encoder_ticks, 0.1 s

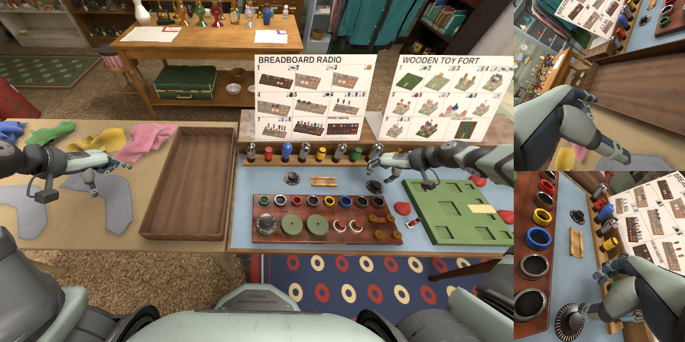R joints 131 47 -7 81 -19 -37 -79, 514 -400 856, 0 1 -100, 67 74 0, 42, tips 13 12 104, 20 66 105, 5 67 106, -9 34 55. L joints 151 9 -58 118 -62 -18 -54, 402 387 975, 0 0 -100, -86 50 0, 61, tips 12 11 103, 13 -89 104, 5 -36 62, -9 -34 55. Torso joints 671. Base. Camera 126 12 1397, 59 0 -80, 2 -100 1
3541,2580,1971,2975,1837,1625,1152,42,13,12,104,20,66,105,5,67,106,-9,34,55,3762,2155,1384,3388,1344,1844,1430,61,12,11,103,13,-89,104,5,-36,62,-9,-34,55,671,0,0,2048

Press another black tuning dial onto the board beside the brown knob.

3473,2607,2011,2867,1821,1578,1171,43,12,11,104,20,67,105,5,67,106,-9,34,55,3762,2156,1383,3387,1344,1844,1430,61,12,11,103,13,-90,104,5,-36,62,-9,-34,55,671,0,0,2048
